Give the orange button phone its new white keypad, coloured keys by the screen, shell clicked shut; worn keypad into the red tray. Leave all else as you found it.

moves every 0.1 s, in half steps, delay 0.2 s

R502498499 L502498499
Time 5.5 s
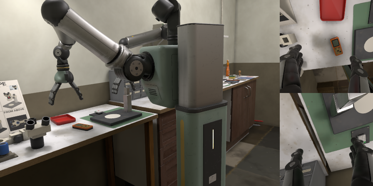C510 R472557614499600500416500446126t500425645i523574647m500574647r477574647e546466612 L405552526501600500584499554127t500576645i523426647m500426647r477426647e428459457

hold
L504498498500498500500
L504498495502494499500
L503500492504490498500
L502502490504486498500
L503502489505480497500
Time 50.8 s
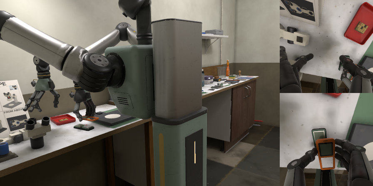C510 R422578533506600499553497585043t500469645i523530647m500529647r477529647e480469561 L382559521501600500554499584071t500545644i523397629m500457645r477397629e385470448

R497516499
R502508499
R504504498
hold
Ri500492498m500491498
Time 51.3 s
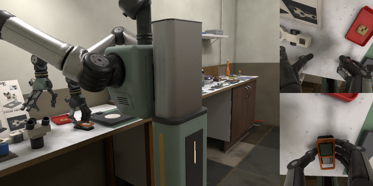C510 R417584532506600499553498585043t500469645i523530647m500529647r477529647e475474558 L380559521500600500554500584070t500544644i523397629m500457645r477397629e386470448

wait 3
R503498501
R504498503 L505498502
hold
hold
L502498499
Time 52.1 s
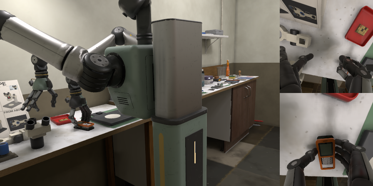C510 R417584532506600499553498585043t500469645i523529646m500529647r477529647e475474559 L380559521500600500554500584070t500544644i523397629m500457645r477397629e386470448

hold
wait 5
R502502499
R502506499499502498500
R502508499
hold
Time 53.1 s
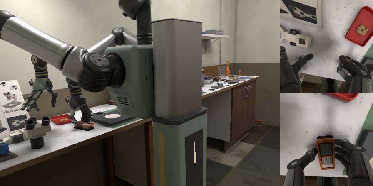C510 R417584532506600499553498585043t500469645i523529646m500529647r477529647e475474559 L380559521500600500554500584070t500544644i523397629m500457645r477397629e386470448

R503504501
R503504501
hold
R502502499
R502504499
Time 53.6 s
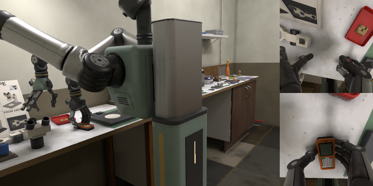C510 R417586532507600499554497584043t500469645i523529646m500529647r477529647e474476559 L380559521500600500554500584070t500544644i523397629m500457645r477397629e386470448

hold
R504500500
Rt500511498i500495499m500493499r500494499
Rt500504500i500498500m500498500r500498500
R503500501t500499500i500501500m500501500r500501500
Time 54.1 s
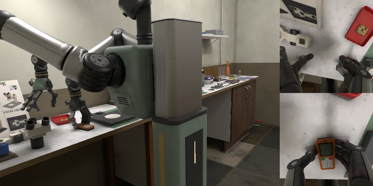C510 R417587532507600499554497584043t500469645i523529646m500529647r477529647e474476559 L380559521500600500554500584070t500544644i523397629m500457645r477397629e386470448

hold
Rt500499500i500501500m500501500r500501500
Ri500501500m500501500r500501500
Rt500497500i500503500m500503500r500503500
Rt500496500i500504500m500504500r500504500
Rt500495500
Rt500495499
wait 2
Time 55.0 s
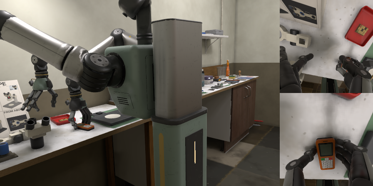C510 R417587532507600499554498584052t500464645i523534646m500534647r477534647e474476559 L380559521500600500554500584070t500544644i523397629m500457645r477397629e386470448

Rt500501500i500501500m500501500r500501500
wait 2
R502490499501500502500
R504482500504500503500
R505474502505500506500
R508470503505500506500
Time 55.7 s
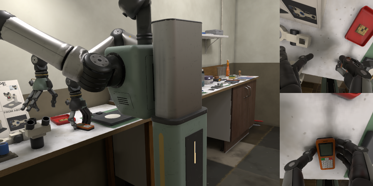C510 R417587532506600499554497584055t500462644i523535646m500535647r477535647e474476559 L380559521500600500554500584070t500544644i523397629m500457645r477397629e386470448

R523476513505500504500
R535486524e525478523
R537498528e524486524
R527504522
R516510510
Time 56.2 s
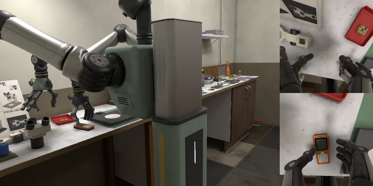C510 R420581534503600503554496584055t500462644i523535646m500535647r477535647e479470561 L380559521500600500554500584070t500544644i523397629m500457645r477397629e386470448

R508514503
R502516499502500499500
R502518499504500498500
R502522499505502497500t500499501 L503498501
R503526501507502496500
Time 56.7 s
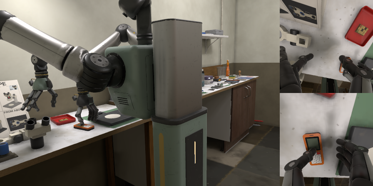C510 R425584538503600503554496584054t500463644i523535646m500535647r477535647e481470564 L380559521500600500554500584070t500544644i523397629m500457645r477397629e386470448

R505522504505500497500t500497502
R505518506503500496500t500496503
R506506508501500497500t500495503
R505496506502502499500t500495503
R503488501502502499500
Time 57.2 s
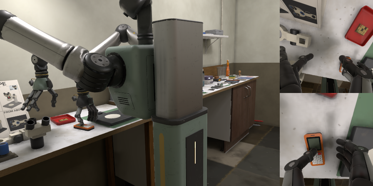C510 R424584537502600503554497584052t500465643i523535646m500535647r477535647e480471564 L380559521500600500554500584070t500544644i523397629m500457645r477397629e386470448

R497482495t500498502
R484484483t500501500
R473490474t500502499
R473496474
R477498483
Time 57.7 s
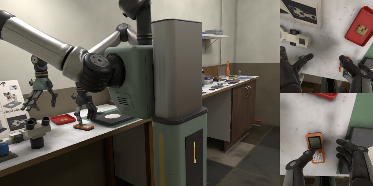C510 R423582536502600503554497584057t500460646i523535646m500535647r477535647e481469563 L380559521500600500554500584070t500544644i523397629m500457645r477397629e386470448

R488498490
R495498496
hold
hold
hold
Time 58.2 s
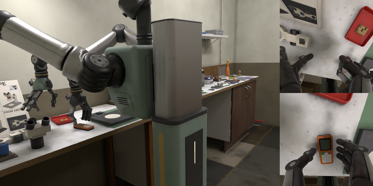C510 R417581532502600503554496584055t500463645i523535646m500535647r477535647e477471558 L380559521500600500554500584070t500544644i523397629m500457645r477397629e386470448

R502502499
R499506498499500503500
R499510498
R502514499
R502520499
R503520501
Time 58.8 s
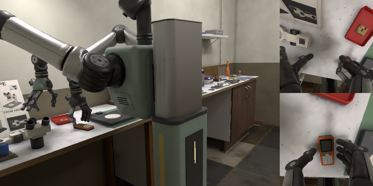C510 R417583532501600503554497584055t500463645i523535646m500535647r477535647e476472558 L380559521500600500554500584070t500544644i523397629m500457645r477397629e386470448

R503516501
R503510501
R502506499
hold
hold
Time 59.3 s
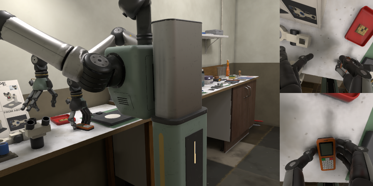C510 R417587532501600503554497584055t500463645i523535646m500535647r477535647e475475558 L380559521500600500554500584070t500544644i523397629m500457645r477397629e386470448

Rt500502500i500498500m500498500r500498500
Rt500505500i500495500m500495500r500495500
hold
Rt500505500i500495500m500495500r500495500
Rt500505500i500495500m500495500r500495500
Rt500505500i500495500m500495500r500495500
Rt500501500i500499500m500499500r500499500
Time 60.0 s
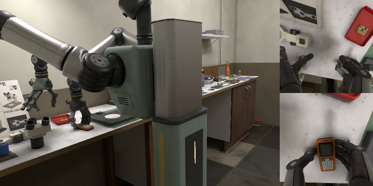C510 R416587532501600502554497584047t500466645i523530646m500530647r477531647e475475558 L380559521500600500554500584070t500544644i523397629m500457645r477397629e386470448

Rt500505499i500499500m500498499r500498499
Rt500509498i500497499m500496499r500496499
Rt500513497i500495499m500494499r500494499
hold
R503496501i500495499m500494499r500494499
R503492501
R503492501i500494499
R504492498
R504494498
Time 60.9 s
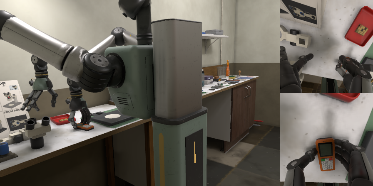C510 R417587532501600503554497584044t500468645i523529647m500529647r477529647e475475558 L380559521500600500554500584070t500544644i523397629m500457645r477397629e386470448

R502494499
hold
R503496501
hold
hold
R502500499
